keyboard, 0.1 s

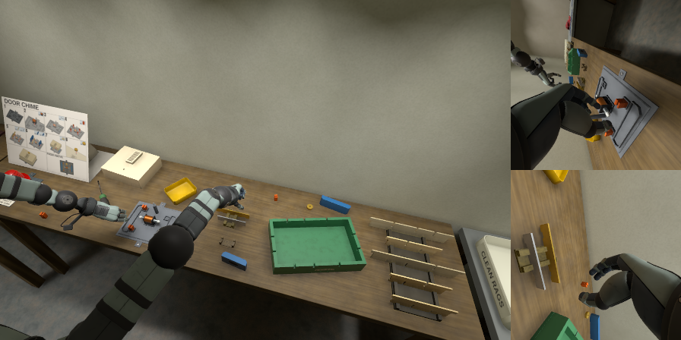R -16 824 611, 46 89 4, -8 0 100, 34, tips 13 16 104, 20 62 106, 6 63 105, -8 34 55. L -471 888 567, 16 88 44, -96 4 27, 16, tips 13 -19 105, 12 -59 106, 6 -36 62, -8 -34 55. Base. Camera 972, 3 72 69, 100 -5 0

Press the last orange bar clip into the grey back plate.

R> x1 L> a16 r11 w2 k1 z2
